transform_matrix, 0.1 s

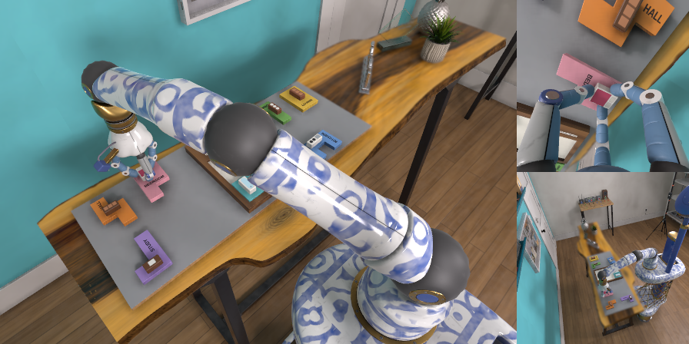R 633 201 59, 0 0 -100, 100 -5 0, 28, tips 0 -22 145, 20 10 145, -19 10 145. Base. Camera 65 325 658, 49 -41 -77, -66 -75 -2
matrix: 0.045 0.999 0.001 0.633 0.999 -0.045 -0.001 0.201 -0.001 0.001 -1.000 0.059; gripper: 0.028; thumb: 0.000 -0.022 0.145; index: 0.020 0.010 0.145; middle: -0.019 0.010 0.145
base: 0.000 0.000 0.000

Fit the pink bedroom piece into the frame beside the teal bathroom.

matrix: 0.045 0.999 0.001 0.633 0.999 -0.045 -0.001 0.202 -0.001 0.001 -1.000 0.084; gripper: 0.013; thumb: 0.000 -0.012 0.140; index: 0.005 0.003 0.138; middle: -0.003 0.003 0.137
